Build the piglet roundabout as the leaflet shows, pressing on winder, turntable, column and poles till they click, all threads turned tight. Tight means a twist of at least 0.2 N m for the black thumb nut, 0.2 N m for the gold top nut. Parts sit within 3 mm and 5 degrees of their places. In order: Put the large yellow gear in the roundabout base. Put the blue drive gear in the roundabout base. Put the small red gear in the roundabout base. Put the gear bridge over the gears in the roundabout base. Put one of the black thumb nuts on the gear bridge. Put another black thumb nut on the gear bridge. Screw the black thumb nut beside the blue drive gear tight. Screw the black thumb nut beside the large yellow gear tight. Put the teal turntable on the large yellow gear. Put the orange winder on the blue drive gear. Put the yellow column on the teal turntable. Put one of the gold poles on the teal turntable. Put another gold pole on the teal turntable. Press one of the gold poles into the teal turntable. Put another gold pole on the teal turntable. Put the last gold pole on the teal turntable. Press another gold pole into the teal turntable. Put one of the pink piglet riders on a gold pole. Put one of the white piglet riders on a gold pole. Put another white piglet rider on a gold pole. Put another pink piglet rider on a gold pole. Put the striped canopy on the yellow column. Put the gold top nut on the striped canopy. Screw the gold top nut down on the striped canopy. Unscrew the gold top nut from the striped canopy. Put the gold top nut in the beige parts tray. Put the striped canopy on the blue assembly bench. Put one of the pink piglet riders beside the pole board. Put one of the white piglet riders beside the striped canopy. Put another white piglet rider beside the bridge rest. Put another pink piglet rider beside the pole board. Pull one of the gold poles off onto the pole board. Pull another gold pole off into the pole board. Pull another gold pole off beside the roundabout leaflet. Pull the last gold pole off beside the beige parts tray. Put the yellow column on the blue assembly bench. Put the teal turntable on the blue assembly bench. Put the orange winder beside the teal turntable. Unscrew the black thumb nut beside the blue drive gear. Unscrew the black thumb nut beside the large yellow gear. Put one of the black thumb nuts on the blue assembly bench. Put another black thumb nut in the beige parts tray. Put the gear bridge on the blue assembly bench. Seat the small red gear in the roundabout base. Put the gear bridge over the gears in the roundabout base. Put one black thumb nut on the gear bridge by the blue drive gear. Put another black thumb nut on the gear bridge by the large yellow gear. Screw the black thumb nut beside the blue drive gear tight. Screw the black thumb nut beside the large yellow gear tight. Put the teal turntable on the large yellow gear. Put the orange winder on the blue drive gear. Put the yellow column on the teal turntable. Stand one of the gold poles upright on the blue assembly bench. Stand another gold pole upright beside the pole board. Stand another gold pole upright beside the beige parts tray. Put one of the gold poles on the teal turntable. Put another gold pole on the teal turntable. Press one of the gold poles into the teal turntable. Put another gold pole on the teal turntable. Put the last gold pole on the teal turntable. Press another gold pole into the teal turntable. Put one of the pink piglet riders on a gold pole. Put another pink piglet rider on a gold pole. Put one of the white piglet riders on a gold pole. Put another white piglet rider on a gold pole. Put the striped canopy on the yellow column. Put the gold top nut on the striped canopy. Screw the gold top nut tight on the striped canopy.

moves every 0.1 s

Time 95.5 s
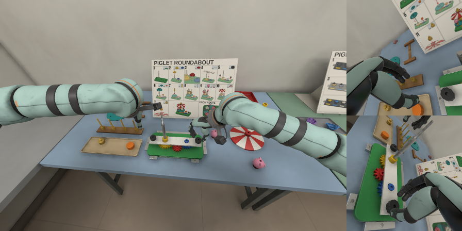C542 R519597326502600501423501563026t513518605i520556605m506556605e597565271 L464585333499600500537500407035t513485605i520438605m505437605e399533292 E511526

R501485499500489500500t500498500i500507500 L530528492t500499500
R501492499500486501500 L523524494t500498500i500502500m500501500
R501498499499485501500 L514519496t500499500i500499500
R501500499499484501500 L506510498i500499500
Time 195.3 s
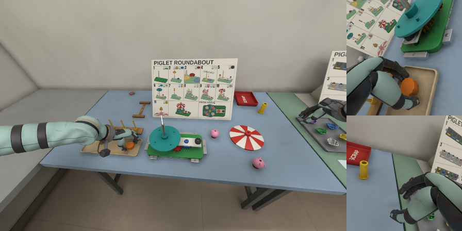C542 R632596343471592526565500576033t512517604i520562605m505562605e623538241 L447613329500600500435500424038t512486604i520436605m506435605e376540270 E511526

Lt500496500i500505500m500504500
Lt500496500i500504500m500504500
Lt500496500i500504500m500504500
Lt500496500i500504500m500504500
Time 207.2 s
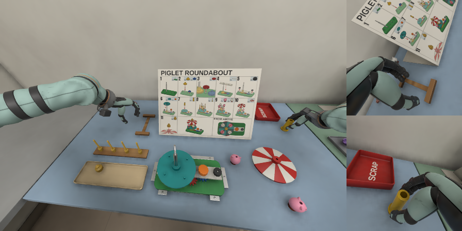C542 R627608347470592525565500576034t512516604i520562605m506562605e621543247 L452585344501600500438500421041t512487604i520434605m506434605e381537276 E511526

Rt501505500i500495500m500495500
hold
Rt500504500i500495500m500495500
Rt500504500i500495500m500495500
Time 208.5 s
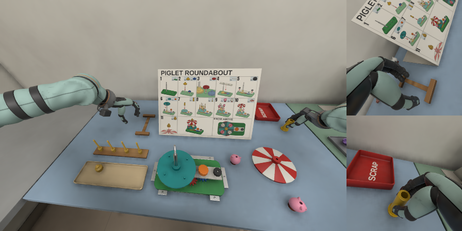C542 R627608347470592525565500576015t513525604i520552605m505552605e621543247 L452585344501600500438500421041t512487604i520434605m506434605e381537276 E511526

R497479497500499500500
R487474491500494500500i498492498
R477472485500490500500
R472472482500488500500
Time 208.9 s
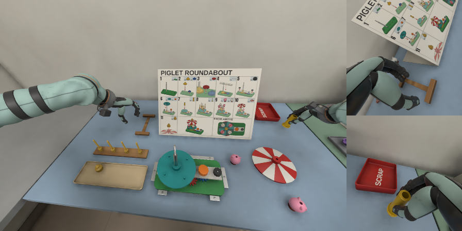C542 R622598344469592523558500581014t513525604i520552606m506552605e623538242 L452585344501600500438500421041t512487604i520434605m506434605e381537276 E511526

R471473482500486500500
R474476483499488501500
R479480487499490501500
R488488492500494500500
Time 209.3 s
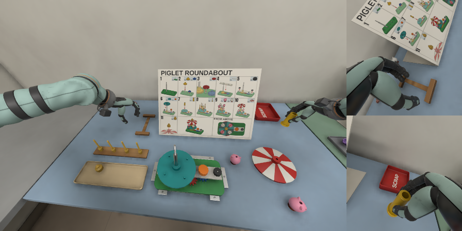C542 R611588337465592517543500590014t513525604i520552606m506552605e625534236 L452585344501600500438500421041t512487604i520434605m506434605e382537276 E511526

hold
hold
R499499499
hold
hold
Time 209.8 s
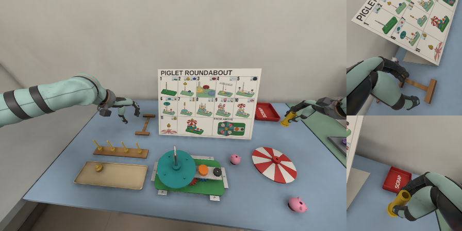C542 R610588337465592516542500591014t513525604i520552606m506552605e625534235 L452585344501600500438500421041t512487604i520434605m506434605e381537276 E511526

B494506500
B485515500
B475524500
B467532500
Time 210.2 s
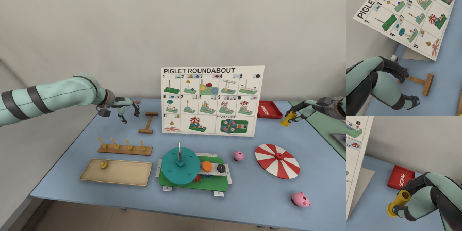C542 R609588336464592516542500591014t513525604i520552606m506552605e623533233 L451585343500600500438500421041t512487604i520434605m506434605e379537274 E511526

B461537500
R498498499500500500500 B459539499
B460538499
B464535500
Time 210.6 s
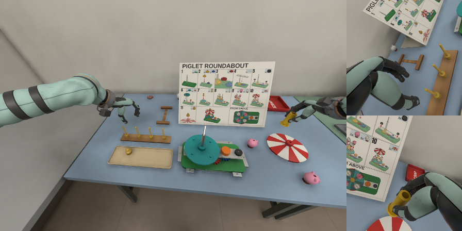C542 R610587337465592517542500591014t513525604i520552606m506552605e626534235 L452585344501600500438501421041t512487604i520434605m506434605e382537277 E511526

R501500500 B471528500
B480519500
B490509500
hold
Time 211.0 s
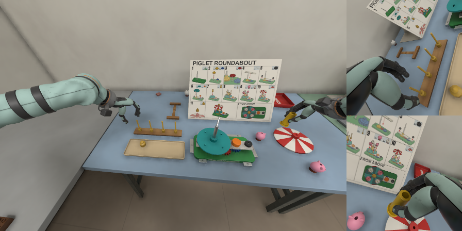C542 R610587337465592517542500591014t513525604i520552606m506552605e627534237 L453585344501600500438501421041t512487604i520434605m506434605e384538278 E511526

hold
hold
hold
hold
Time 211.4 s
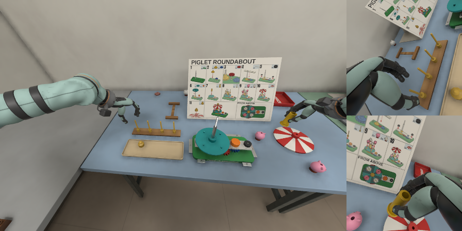C542 R609588336464592516542500591014t513525604i520552606m506552605e625534235 L452585343501600500438500421041t512487604i520434605m506434605e381537276 E511526

hold
hold
R483492497500496500500
R464484494500493500500t500511497m499493497
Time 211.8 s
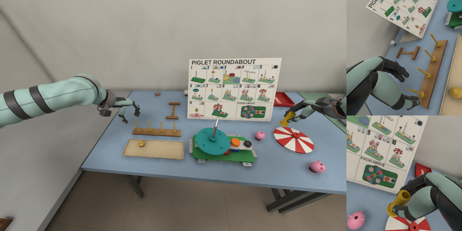C542 R606586336464592515539500592014t513525604i520552606m506552605e625533235 L452585344501600500438500421041t512487604i520434605m506434605e381537276 E511526

R456479492500492500500
R453479492500491500500
R453479492500490501500
R454480492500490501500
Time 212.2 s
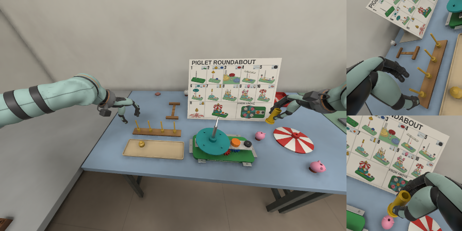C542 R587578333463592511527500596014t512525604i520552606m505551605e624530236 L452585344501600500438500421041t512487604i520434605m506434605e382537276 E511526

R454480493500491500500
R454480493500491500500e490490515
R454480492500490501500
R454479492500491501500
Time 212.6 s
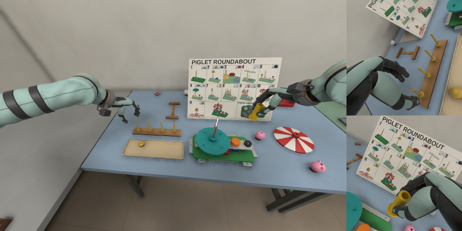C542 R566570330461592506513500599014t512525604i520551606m505551605e620526241 L452585343501600500438500421041t512487604i520434605m506434605e382537276 E511526

R454479492500491500500
R454480492500490500500
R454480492500490501500
R456482493500491501500
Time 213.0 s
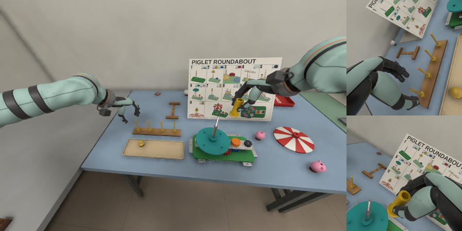C542 R546561327461592500499500600014t512525604i520551606m505551605e615522249 L452585343501600500438500421041t512487604i520434605m506434605e382537276 E511526

R466490494500493500500
R477499495500496500500m500495498
R489501497500498501500
hold
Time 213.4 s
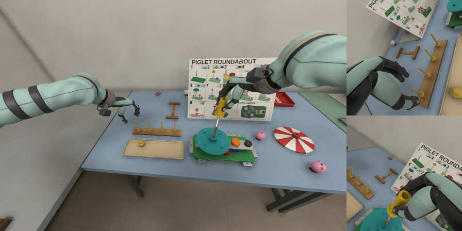C542 R535560325461592497492500600014t512525604i520551606m505551605e610521254 L452585343501600500438500421041t512487604i520434605m506434605e382537276 E511526

hold
hold
hold
R499501498501500497500e496497503
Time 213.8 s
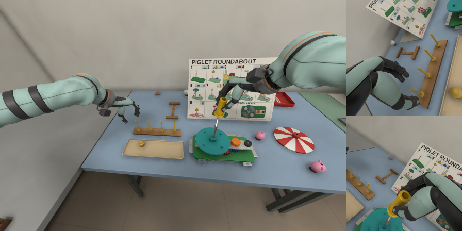C542 R535560325461592497491500600014t512525604i520551606m505551605e610521254 L452585343501600500438500421041t512487604i520434605m506434605e382537276 E511526

R498505497502500494500e493493504
R498509497502500495500e497500504
R500514498501500497500e500508505
R501521499e501510505
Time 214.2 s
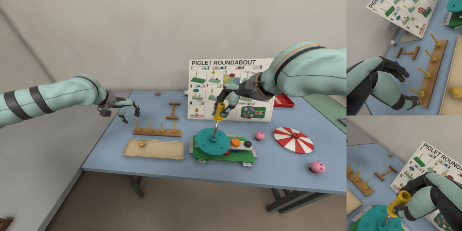C542 R534565325467594499491498600014t512525604i520551606m505551605e609521255 L452585344501600500438500421041t512487604i520434605m506434605e382537276 E511526

R501525499e500511506
R500515498
R500504498
hold
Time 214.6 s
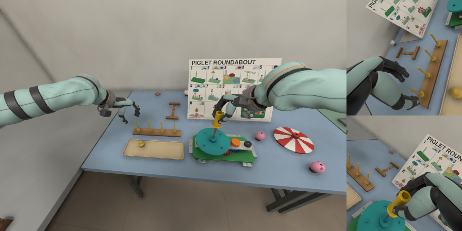C542 R534572325467595499491498600014t512525604i520551606m505551605e610523256 L452586344501600500438500421041t512487604i520434605m506434605e382537276 E511526

hold
R500500499
R500502499
R500503499
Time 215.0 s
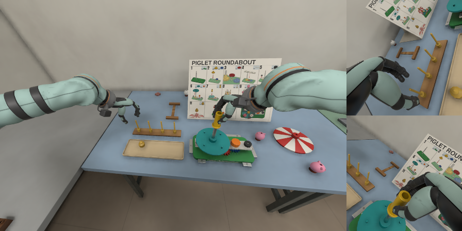C542 R534573325467595499491498600014t512525604i520551606m505551605e610524256 L452586344501600500438500421041t512487604i520434605m506434605e382537276 E511526

R501503499
R501503499
R500503498
R500502498
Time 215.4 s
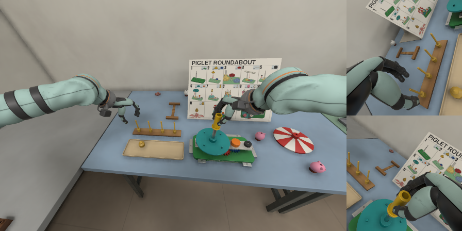C542 R534575325467595499491498600014t512525604i520551606m505551605e610525257 L452585344501600500438500421041t512487604i520434605m506434605e382537276 E511526

R500500499501500500500
hold
hold
R501510499
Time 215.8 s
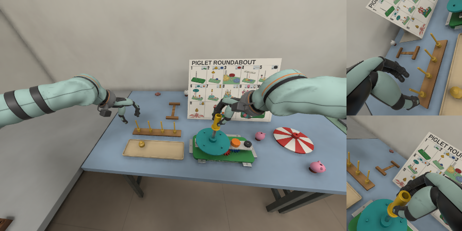C542 R534575325467595499491498600014t512525604i520551606m505551605e610525257 L452585344501600500438500421041t512487604i520434605m506434605e382537276 E511526

R501521499
R501526499
R500524498
R500517498
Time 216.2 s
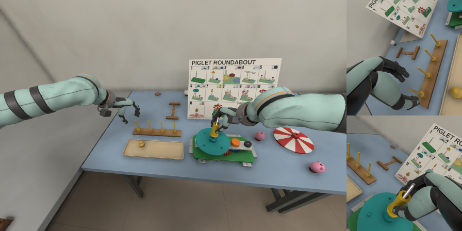C542 R534586325467595499491498600014t512525604i520551605m505551605e610531259 L452586344501600500438500421041t512487604i520434605m506434605e382537276 E511526

R500510499
hold
hold
hold
R501500499t501515496i499491497m500494498
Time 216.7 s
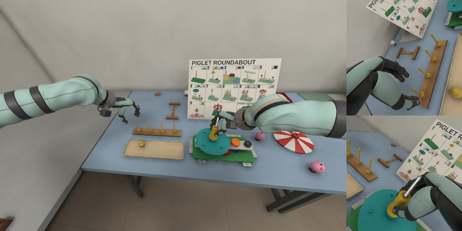C542 R534589325467595499491498600014t512525604i520551605m505551605e610533259 L452585344501600500438500421041t512487604i520434605m506434605e382537276 E511526

Rt502521492i498488495m500491496
R500502498t502522492i498487495m500490496
R500505499t502523492i498487495m500489496
R500506499
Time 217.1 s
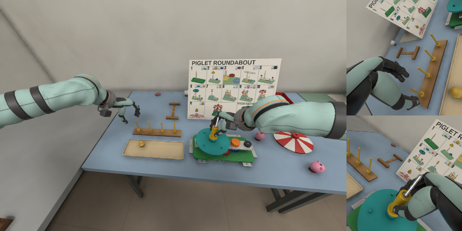C542 R534590326467594500491497600013t512525604i521550605m505551605e610533260 L452586344501600500438500421041t512487604i520434605m506434605e382537277 E511526

R501507499
R501508499
hold
R500504499t503523491i497489496m499488495
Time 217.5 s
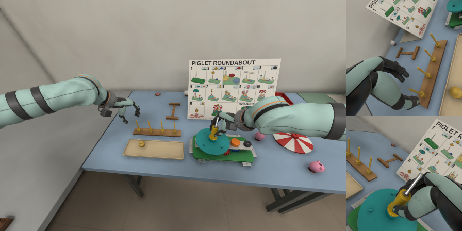C542 R534590326467594500491497600013t513526604i521550605m505551605e611534260 L452586344501600500438500421041t512487604i520434605m506434605e382538277 E511526

R500500499
R500498499499499500500
R500496499500498500500
R500495499500497500500
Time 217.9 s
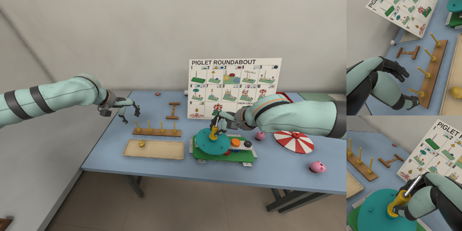C542 R534589325467595499489498599013t513526604i521550605m504551605e610533259 L452586344501600500438500421041t512487604i520434605m506434605e382537276 E511526

R500494499500497500500
R500495499500497500500
R500498499500496500500
R500500499500496500500
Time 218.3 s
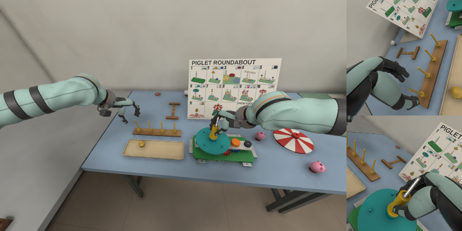C542 R534588325468595497484498599013t513526604i521550605m504551605e611533259 L452585344501600500438500421041t512487604i520434605m506434605e382537276 E511526

R501501499
R500501499500499500500
R500501499
hold
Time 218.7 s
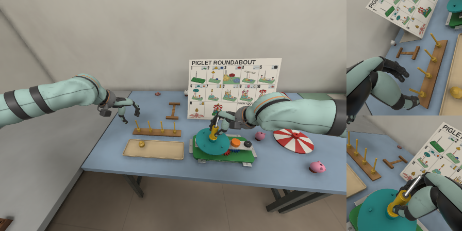C542 R534589325468595496482498598013t513526604i521550605m504551605e611533259 L452585344501600500438500421041t512487604i520434605m506434605e382537276 E511526

hold
Rt501518494i498491497m500491496
Rt500506499i499497499m500497499
Rt500499500i500501500m500501500
Rt500499500i500501500m500502500
Rt500499500i500502500m500502500
Rt500498500i500502500m500503500
Rt500495500i500507500m500506500
Rt500492500i499509500m501508500
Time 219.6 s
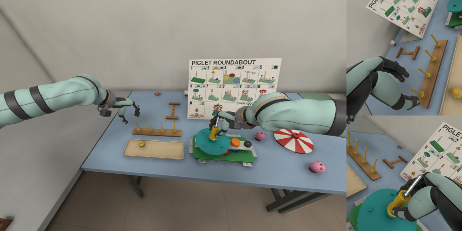C542 R534590325468595496482498598021t512522605i521555605m504555605e611533259 L452585344501600500438500421041t512487604i520434605m506434605e382537276 E511526

R500498498t500495500i499507500
Rm501504500
hold
hold
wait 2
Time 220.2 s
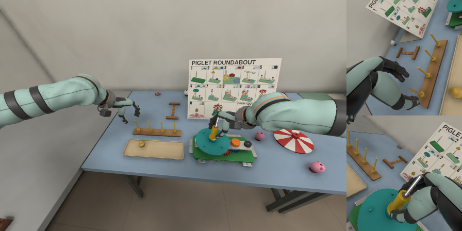C542 R534589325468595496482498598033t512517605i520562605m505562605e611533259 L452585344501600500438500421041t512487604i520434605m506434605e382537276 E511526

R501496499
R505485500
R507475500e501486494
R498474497501499499500
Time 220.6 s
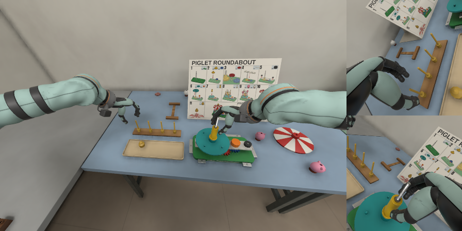C542 R536583325468595496482498598033t512517605i520562605m505562605e611530257 L452586344501600500438500421041t512487604i520434605m506434605e382537276 E511526

R485479495501498496500
R469491493501497494500
R456503494501496492500
R451509501502495491500
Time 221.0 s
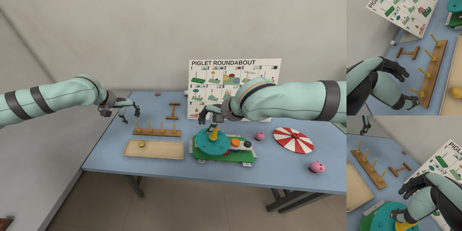C542 R521581324478597496477499597033t512517605i520562605m505562605e603526264 L452586344501600500438500421041t512487604i520434605m506434605e382537277 E511526

R453509511502495491500
R459509523502495491500
R466509533503496492500
R470509537503496492500
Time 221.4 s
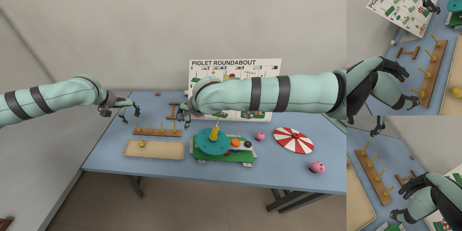C542 R504586336492600497470500595033t512517605i520562605m505562605e582527277 L452586344501600500438500421041t512487604i520434605m506434605e382537276 E511526

R473509537503496492500e451514518
R479512528503497495500e462514512
R487513517503498497500
R496507508
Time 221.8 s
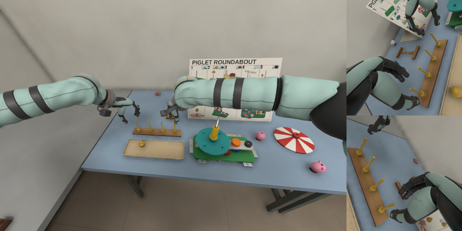C542 R496591346500600499465501594033t512517605i520562605m505562605e566532282 L452585343501600500438500421041t512487604i520434605m506434605e382537276 E511526

R501501501
hold
hold
hold
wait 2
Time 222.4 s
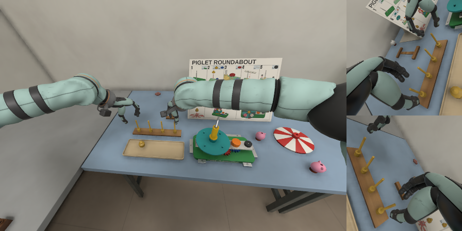C542 R496591346500600500466500594033t512517605i520562605m505562605e565533283 L452585344501600500438500421041t512487604i520434605m506434605e382537276 E511526

R502498499
hold
hold
hold
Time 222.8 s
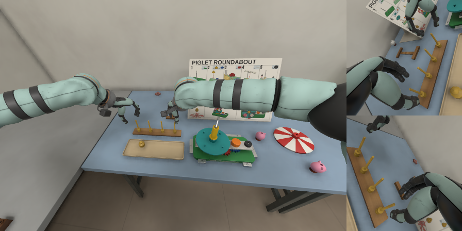C542 R496591347500600500466500594033t512517605i520562605m505562605e565533283 L452585344501600500438500421041t512487604i520434605m506434605e382537276 E511526

R500508499t501504500i500498500m501499500
R500519500t501510498i499495499m500496499
R501524500t501504499i500498499m500498499
R501525499t500499500i499500500m500499500
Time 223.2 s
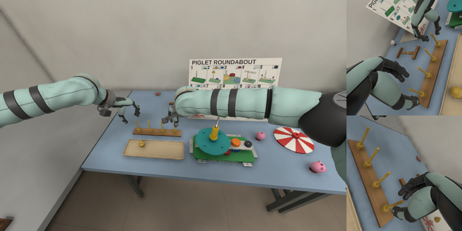C542 R496600347500600500466500594024t513523604i520558605m505559605e565537284 L452585344501600500438500421041t512487604i520434605m506434605e382537276 E511526

R501524498i500502501
R501524498
R500519498
R501513498
